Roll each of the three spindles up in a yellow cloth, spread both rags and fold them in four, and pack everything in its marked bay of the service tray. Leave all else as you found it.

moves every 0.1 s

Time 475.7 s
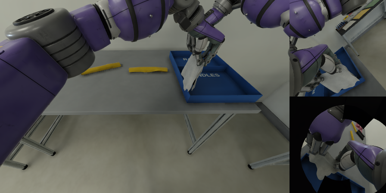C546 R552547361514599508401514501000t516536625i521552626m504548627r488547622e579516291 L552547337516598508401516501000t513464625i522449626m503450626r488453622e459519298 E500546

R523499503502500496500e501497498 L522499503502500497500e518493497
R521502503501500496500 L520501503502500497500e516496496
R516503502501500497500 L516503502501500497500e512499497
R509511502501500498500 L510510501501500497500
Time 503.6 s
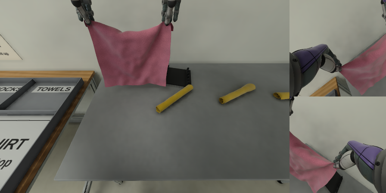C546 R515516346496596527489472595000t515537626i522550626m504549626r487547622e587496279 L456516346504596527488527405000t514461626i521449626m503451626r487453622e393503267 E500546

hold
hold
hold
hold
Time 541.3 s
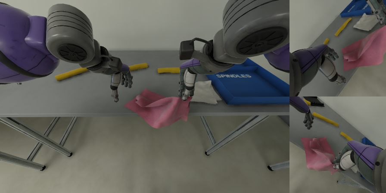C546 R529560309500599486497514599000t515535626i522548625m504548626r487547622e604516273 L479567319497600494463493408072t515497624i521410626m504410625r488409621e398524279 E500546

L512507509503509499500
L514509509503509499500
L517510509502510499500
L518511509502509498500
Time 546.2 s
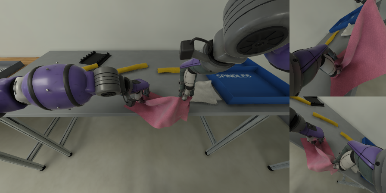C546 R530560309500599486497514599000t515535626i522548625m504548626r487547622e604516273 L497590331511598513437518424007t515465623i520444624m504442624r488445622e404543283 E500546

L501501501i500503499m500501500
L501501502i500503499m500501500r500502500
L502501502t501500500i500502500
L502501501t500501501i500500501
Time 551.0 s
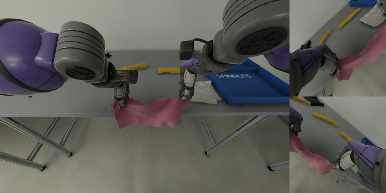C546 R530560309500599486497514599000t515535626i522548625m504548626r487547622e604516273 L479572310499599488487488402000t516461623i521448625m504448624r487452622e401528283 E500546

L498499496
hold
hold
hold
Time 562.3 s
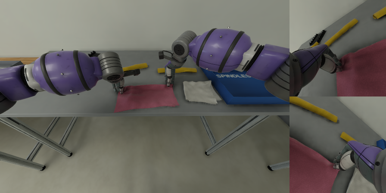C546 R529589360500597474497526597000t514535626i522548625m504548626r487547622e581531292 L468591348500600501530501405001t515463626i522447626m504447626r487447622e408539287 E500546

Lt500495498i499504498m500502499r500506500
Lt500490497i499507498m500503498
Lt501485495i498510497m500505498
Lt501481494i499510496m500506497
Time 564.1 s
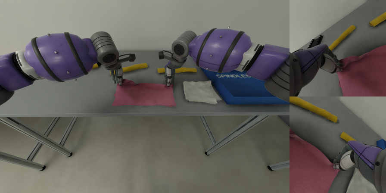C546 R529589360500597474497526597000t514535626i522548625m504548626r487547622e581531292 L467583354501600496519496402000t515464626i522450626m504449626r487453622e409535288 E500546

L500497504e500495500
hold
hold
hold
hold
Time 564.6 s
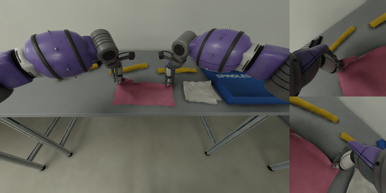C546 R529590360500597474497526597000t514535626i522548625m504548626r487547622e581531292 L467581356501600495517495402000t515464626i522450626m504449626r487453622e410534288 E500546

R500496498 L500496498499501500500
R500492496501499500500 L501492496
R500486493502500500500 L502487494499501500500
R500483490503500500500 L503486492498502500500
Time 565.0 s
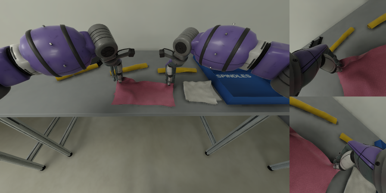C546 R529585358501597476497524597000t514535626i522548625m504548626r487547622e582530291 L467578354501600494516494401000t515464626i522450626m504449626r487453622e409533288 E500546

R500482489503500500500 L502485491498502499500
R501483488503500500500 L502485490498502499500
R500484487503500500500 L502486490498502500500
R500484486502500500500e510488493 L502487490
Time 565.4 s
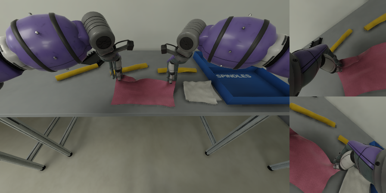C546 R529578353500598481497519598000t514535626i522548625m504548626r487547622e587527289 L468572350501600491513491401000t515464626i522450626m504449626r487453622e408530287 E500546

R500485486502500500500e508488494 L501489489499501500500
R500485486502500500500e508492494 L500489489499501500500
R500485485502500500500 L500490489499502500500
R500486485502500500500 L501492489
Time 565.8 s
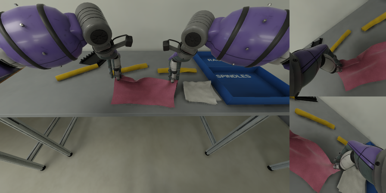C546 R530572347500599485497515599000t514535626i522548625m504548626r487547622e591524286 L469568345501600490511490401000t515464626i522450626m504449626r487453622e406528286 E500546

R500489488502500500500 L501493491
R500492492 L500494494499501500500
R500495496 L500497497
L500499499
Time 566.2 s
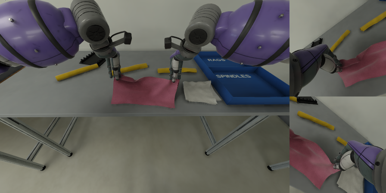C546 R530569344500599486497514599000t514535626i522548625m504548626r487547622e594522284 L469566343501599489510489401000t515464626i522450626m504449626r487453622e405527286 E500546

hold
hold
hold
R499502501 L500503503
R499503502 L500507506
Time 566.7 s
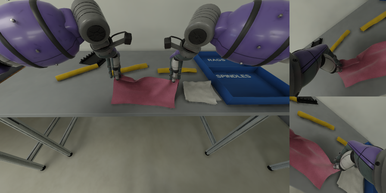C546 R529570344500599486497514599000t514535626i522548625m504548626r487547622e593522284 L469566343501599489510489401000t515464626i522450626m504449626r487453622e406527286 E500546

R500505504 L500512509499501500500
R500506505 L500515512
R500507505 L500516513499501500500
R500506505 L500516513499501500500
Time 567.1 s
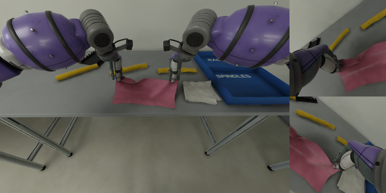C546 R529572346501599486497514599000t514535626i522548625m504548626r487547622e593523285 L469572348501599488508488401000t515464626i522450626m504449626r487453622e407530287 E500546

R500506505 L499516513499501499500e504504503
R500507505 L500516513499502499500
R500508506 L499515514
R500507508e497500502 L500516514499501500500
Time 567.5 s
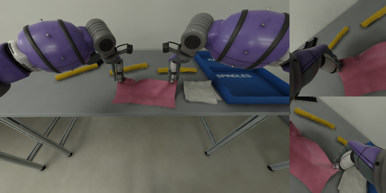C546 R529574348500599486497514599000t514535626i522548625m504548626r487547622e592525286 L469578353501599486506486401000t515464626i522450626m504449626r487453622e410532288 E500546

R500509508 L500516513499501500500
R500508508 L500516513499502500500
R500509508 L499516513499502500500
R500508509501500500500 L500515513499501500500
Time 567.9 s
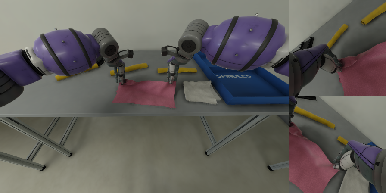C546 R529578351501599486497514599000t514535626i522548625m504548626r487547622e590526287 L468585358501599484504484401000t515464626i522450626m504449626r487453622e413535290 E500546

R500508507 L500512511499501500500
R501505505 L500509508
R500502503 L500504504
hold
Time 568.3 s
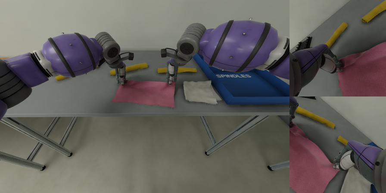C546 R529580354501599486497514599000t514535626i522548625m504548626r487547622e589527288 L468589362501598483503483402000t515464626i522450626m504449626r487453622e416537291 E500546

hold
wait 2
L499500502t501484495i498507498m500502499r500498500
L499499503t500495497i499494501m500494499r500491500
L500499503501500500500t500508499i499485501m500486500r500481500
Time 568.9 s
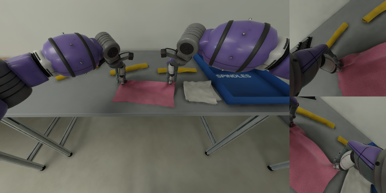C546 R529580354501599486497514599000t514535626i522548625m504548626r487547622e589527288 L468589362501599483503483402000t515463626i521449626m503448626r487452622e416537292 E500546

L501499503t500514499i500483500m501483500r499481500
L501499503501500500500t500515500i500484499r501487500
L500499503501500500500t500508500i500493499r501493500
L500499504
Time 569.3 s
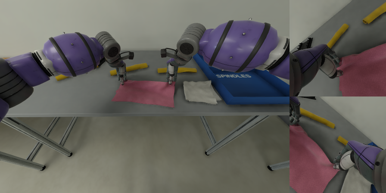C546 R529580354501599486497514599000t514535626i522548625m504548626r487547622e589527288 L468588364501599485503485401031t515476624i521430626m504431626r488431622e417537292 E500546

L500500503501500500500
L500500503
L500500503501500500500
L500499502
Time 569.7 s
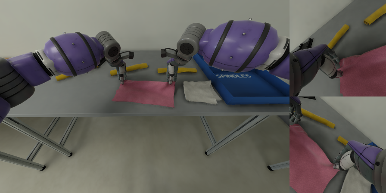C546 R529580354501599486497514599000t514535626i522548625m504548626r487547622e589527288 L468588365501599486503486401032t515477625i521430626m504430626r488430622e417537292 E500546

hold
hold
L500495499502501500500
L499489498505502500500
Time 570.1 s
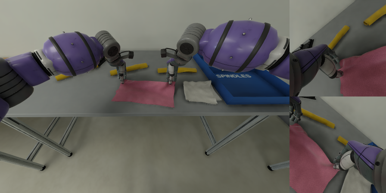C546 R529580354501599486497514599000t514535626i522548625m504548626r487547622e589527288 L468587365501599488502488401032t515477625i521430626m504430626r488430622e417537292 E500546

L498485494507503500500
L497485489507503500500
L496490483505503500500
L496495477503503500500e480497488
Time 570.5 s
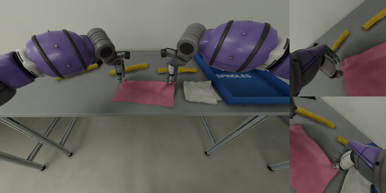C546 R529580354501599486497514599000t514535626i522548625m504548626r487547622e589527288 L467582361500600497498497400031t515477625i521430626m504430626r488430622e410535288 E500546

L495499473502503500500e480497487
L495500473502502500500e480499486
L495501472502502500500e480500485
L496502472502503500500
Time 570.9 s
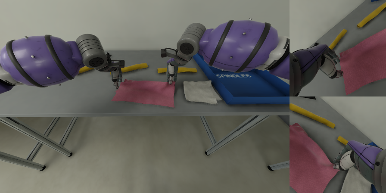C546 R529580354501599486497514599000t514535626i522548625m504548626r487547622e589527288 L465581349500600501494501400031t515477625i521430626m504430626r488430622e401535282 E500546

L496505473
L497509475
L498509481
L499507486
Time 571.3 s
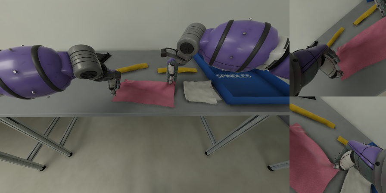C546 R529580354501599486497514599000t514535626i522548625m504548626r487547622e589527288 L464584340500600502493502400031t515477625i521430626m504430626r488430622e396536277 E500546

L500504492
hold
L500500500
hold
L500501501t500501500i500498500m500498500r500498500
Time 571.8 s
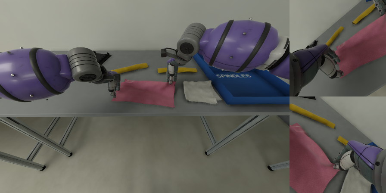C546 R529580354501599486497514599000t514535626i522548625m504548626r487547622e589527288 L464585338500600501493501400032t515477625i521430626m504430626r488430622e395537276 E500546

L501505502500502500500
L502509503500503500500
L502511503t500501500
L501512502500502500500
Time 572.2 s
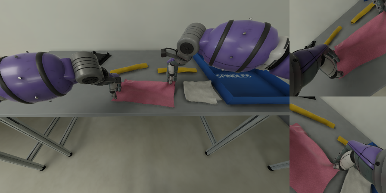C546 R529580354501599486497514599000t514535626i522548625m504548626r487547622e589527288 L464589339500600501490501401034t515478625i521428626m504428626r488428622e395538277 E500546

L500512501
L500511500
L500507500
hold
L500502500
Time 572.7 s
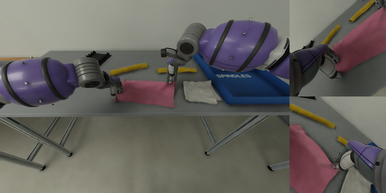C546 R529580354501599486497514599000t514535626i522548625m504548626r487547622e589527288 L464592339500600502489502401034t515478625i521428625m504429625r488428622e395540277 E500546

hold
Lt500496500i500503500m500503500r500503500
Lt500494500i500505500m500505500r500505500
Lt500494500i500505500m500505500r500505500
Lt500494500i500505500m500505500r500505500
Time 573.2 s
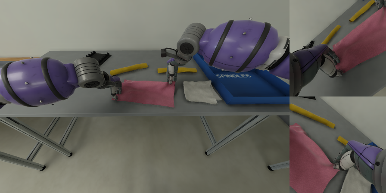C546 R529580354501599486497514599000t514535626i522548625m504548626r487547622e589527288 L464592339500600502489502401026t515473625i521432625m504433625r488432622e395540277 E500546

Lt500495500i500505500m500505500r500505500
Lt500495500i500506500m500505500r500505500
Lt500494500i500506500m500505500r500505500
Lt500494500i500507500m500505500r500505500
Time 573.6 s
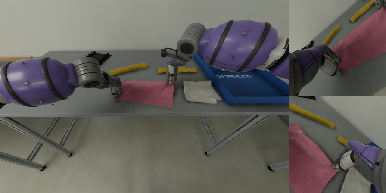C546 R529580354501599486497514599000t514535626i522548625m504548626r487547622e589527288 L465592339500600502489502401014t515468625i521438626m504439625r488439622e395540277 E500546

Lt500493500i500507500m500505500r500505500
Lt500493499i500507499m500505499r500506500
Lt500493499i500508499m500505500r500506500
Lt500493499i500507499m500505500r500506500
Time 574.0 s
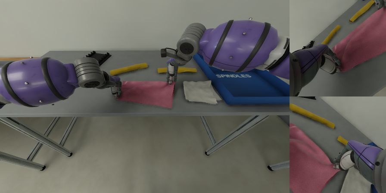C546 R529580354501599486497514599000t515535626i522548625m504548626r487547622e589527288 L465592339500600502489502401003t515462625i521444626m504444625r488445622e395540277 E500546

Li500507500m500505500r500506500
Lt500494500i500507499m500506500r500506500
Lt500495500i500506499m500506500
Lt501495500
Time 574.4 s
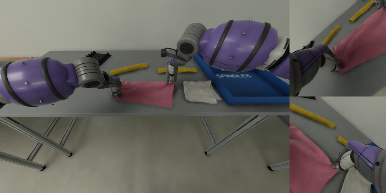C546 R529580354501599486497514599000t515535626i522548625m504548626r487547622e589527288 L465592339500600502489502401000t514458625i521449626m504451626r488452622e395540277 E500546

Lt501494498m500502499
Lt502487496i499508497m500504498
Lt502483494i499510496m500505497
Lm500505498
